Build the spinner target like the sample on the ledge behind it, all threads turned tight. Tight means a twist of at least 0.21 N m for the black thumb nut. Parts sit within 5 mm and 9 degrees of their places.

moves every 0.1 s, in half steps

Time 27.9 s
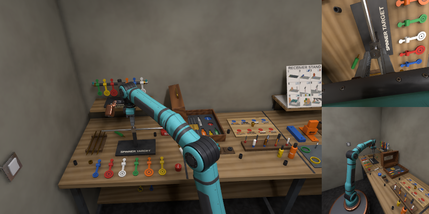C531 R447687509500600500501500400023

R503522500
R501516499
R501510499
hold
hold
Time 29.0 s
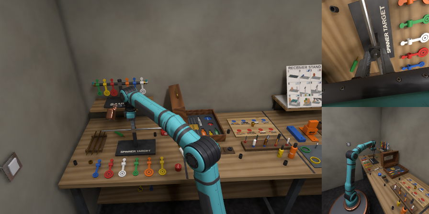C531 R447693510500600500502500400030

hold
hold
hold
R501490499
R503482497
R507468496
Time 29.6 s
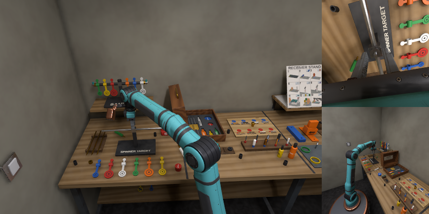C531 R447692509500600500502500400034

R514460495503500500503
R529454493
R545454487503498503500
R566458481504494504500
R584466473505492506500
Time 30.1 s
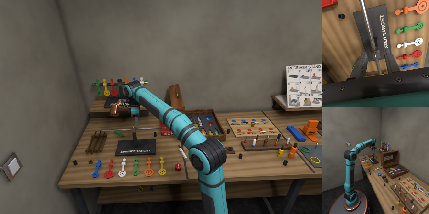C531 R456683507498600502504502400037

R601478469508492506500
R614488468508492506500
R622500468508490506500
R625508471507490505500
R625516474504490502500
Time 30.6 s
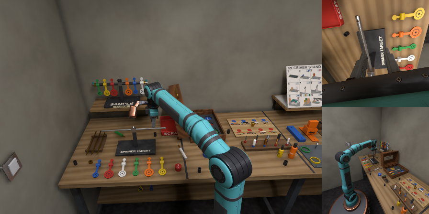C531 R479682501493600507511508401037

R623520478503490500500
R623528484500488497500
R624534488499488496500
R624538491497488494500
R625540493497488494500
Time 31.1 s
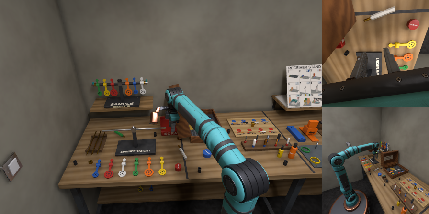C531 R510690497494600507521508403037

R625542493496488493500
R625542493496488493500
R625542493495488494500
R625542493496488496500
R625540493497488494500
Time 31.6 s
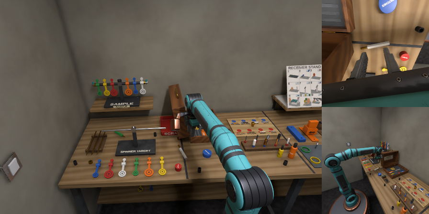C531 R538700495496600503531504405037

R624540494496486493500
R624542494496486493500
R623544497497488494500
R623544500497490494500
R623544502499490496500
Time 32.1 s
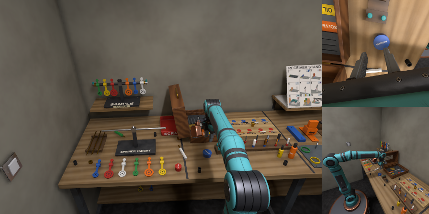C531 R566710494500600501540501408037

R621548507499490496500
R620548511499490499500
R614548510499490499500
R606542513499492499500
R589536509500492497500
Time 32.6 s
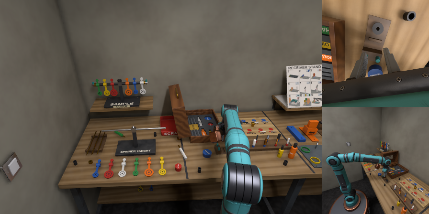C531 R589720496500600500547500412037

R572528508501494499500
R551520506500496500500
R534512505500498500500
R518506502
hold
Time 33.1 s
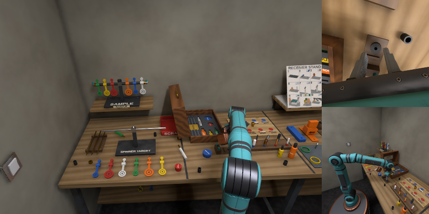C531 R601725497499600500549500413037

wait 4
R497498497
hold
hold
hold
R499502499
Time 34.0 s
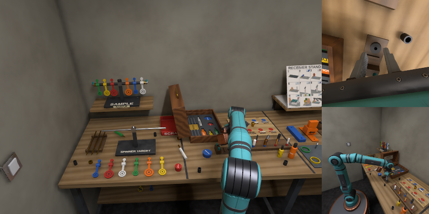C531 R600725497500600500549500413037

R499508499
R497520497
R499530496
R499536496
R500534497
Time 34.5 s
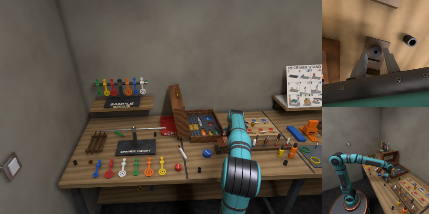C531 R600730497500600500549500413037

R500528497
R500520497
hold
hold
hold
R499498499500500500463
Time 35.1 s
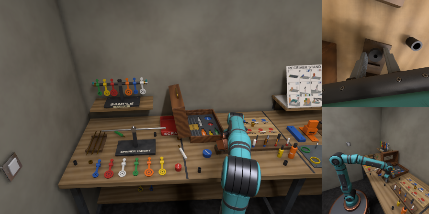C531 R600735497500600500549500413037

hold
hold
hold
R499496496
R499492496
R500486497
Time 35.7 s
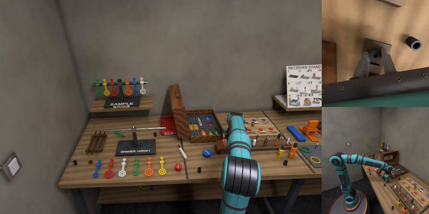C531 R600734497500600500549500413027

R500480497
R499474499
R496468496
R489460494500498500500
R477454489500494500500
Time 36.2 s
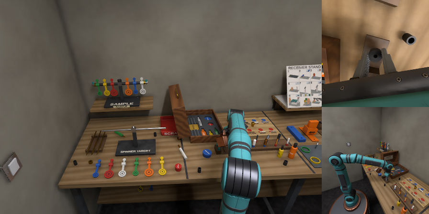C531 R600729497500600500550500413027

R460446485501492499500
R444442480501490499500
R426440475501486499500
R411438470501482499500
R400438469503480500500
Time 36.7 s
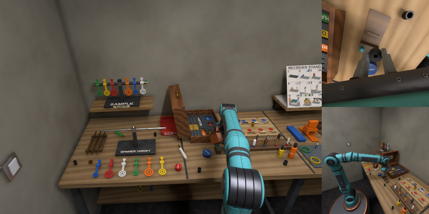C531 R586717493501600501557500418027

R392438473501478501500
R388442480501476501500
R385446488501476501500
R383452498501474501500
R381454505499474501500
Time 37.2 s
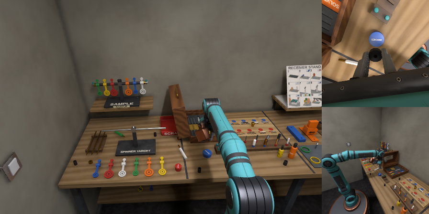C531 R558703490501600502573501431027

R379456512499472501500
R377458516499472501500
R376460517501472501500
R374460519501474501500
R374460519501474501500
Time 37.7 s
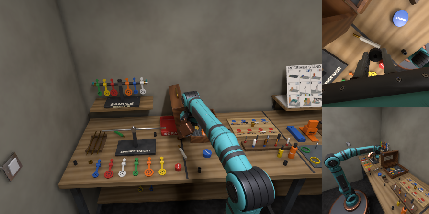C531 R534695493501600502584500446027

R374460519500472503500
R376458517500472503500
R376458517500472503500
R374458519500472500500
R374460519500472500500
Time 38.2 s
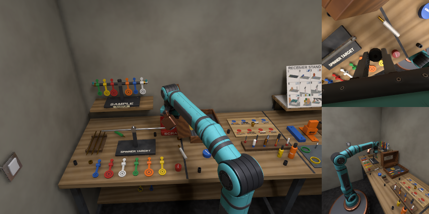C531 R506686498500600502594500465027

R374460519500472500500
R376460517500472503500
R377460519500472503500
R377464519500472503500
R379470520500472500500
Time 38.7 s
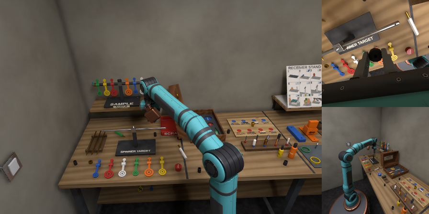C531 R475676503500600502599501489027

R379480520500472500500
R387494521500472500500
R400508520497476500500
R420518518497480500500
R438526515497484500500
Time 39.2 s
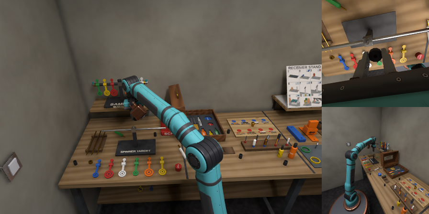C531 R451677508501600500600499508027

R458526510499488501500
R477522504500492500500
R491516502501488501500
R499508499501478501500
R501500499500468500500
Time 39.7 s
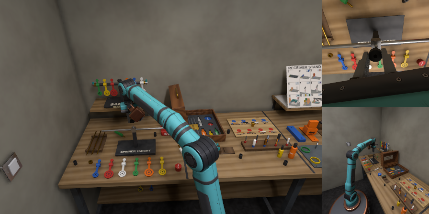C531 R447682509500600500598500520027

R501498499500462500500
R501498499500468500500
hold
R503496497500494500500
hold
hold
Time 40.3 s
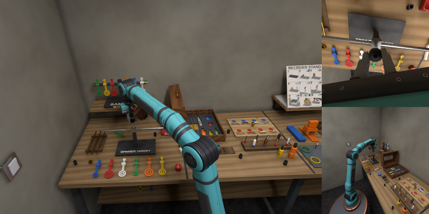C531 R447682509500600500593500537027

hold
hold
R504498499
R506498500
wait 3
R501504499
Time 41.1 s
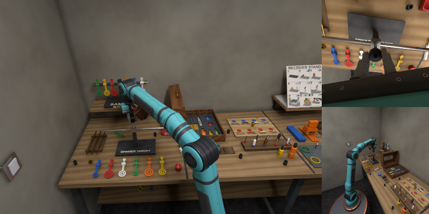C531 R447682509500600500593500537027

R501512499
R501522499
R501528499
R501528499
R501526499
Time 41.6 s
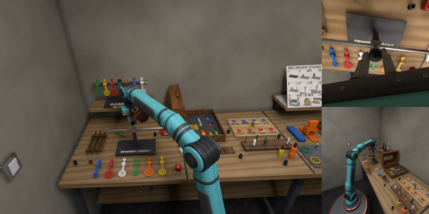C531 R447687509500600500593500537027

R501520499
R501518499
R503512497
R501508499
R501504499
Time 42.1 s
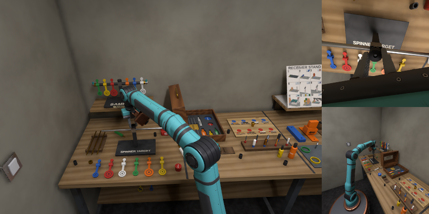C531 R447691509500600500593500537027

hold
hold
R501502499500522500500
R501502499500548500500
R501502499500584500500
R501502499500608500500
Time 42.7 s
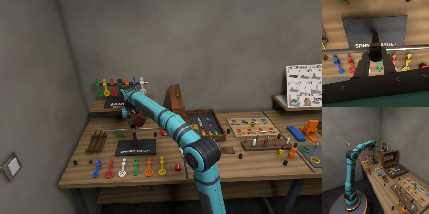C531 R447691509500600500599500512027

R501502499500624500500
R501502499500630500500
R501502499500630500500
R501502499500630500500
R501502499500630500500
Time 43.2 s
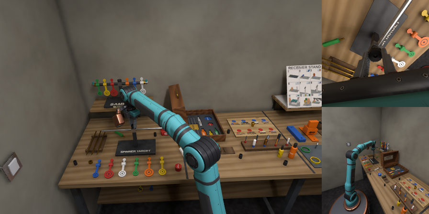C531 R447691509500600500565500424027

R501502499500630500500
R501500499500630500500
R501500499500630500500
R501500499500632500500
R501500499500632500500
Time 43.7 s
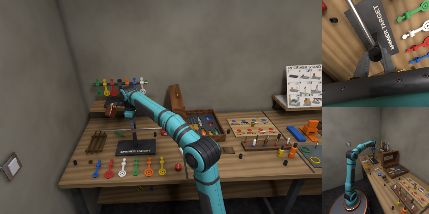C531 R447691509500600500469500405027

R501500499500630500500
R501500499500630500500
R501500499500630500500
R501500499500630500500
R501500499500630500500
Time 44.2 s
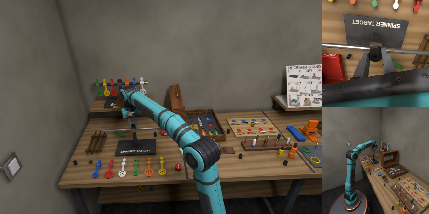C531 R447691509500600500406500467027

R501500499500630500500
R501500499500630500500
R501500499500630500500
R501500499500630500500
R501500499500630500500
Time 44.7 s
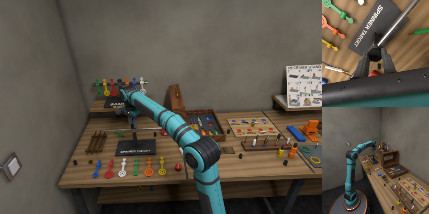C531 R447691509500600500429500570027

R501500499500630500500
R501500499500630500500
R501500499500632500500
R501500499500628500500
R501500499500608500500
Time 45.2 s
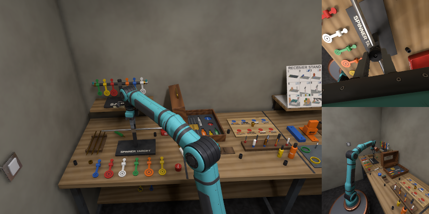C531 R447691509500600500522500598027

R501500499500582500500
R501500499500548500500
hold
hold
hold
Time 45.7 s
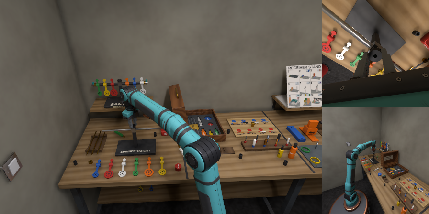C531 R447691509500600500556500583027

R501500499500500500510
hold
hold
hold
R503496497500496500500
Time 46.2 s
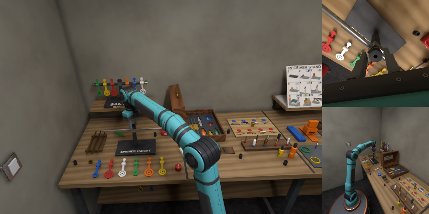C531 R447692509500600500556500583037

R501496499500474500500
R501496499500444500500
R501498499500410500500
R501498499500386500500
R501498499501372501500
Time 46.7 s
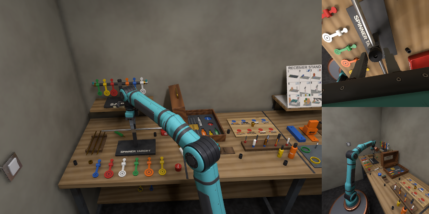C531 R447692509500600499501501600037

R501498499501368501500
R503498497501368501500
R503496497501368499500
R501496499501368499500
R501498499501366501500
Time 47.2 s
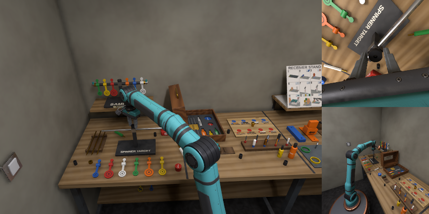C531 R447692509501600500414501551037

R503498500500366503500
R504498499499368501500
R501496499500368500500
R501498499500368500500
R501498499501368501500
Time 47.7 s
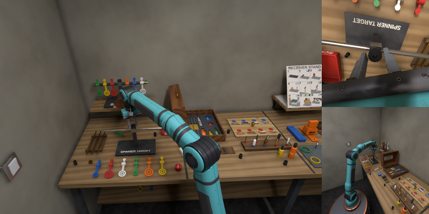C531 R447692509501600500408501461037

R501498499501368501500
R501496499499368501500
R501496499500368500500
R503498500500368500500
R501498499500368500500
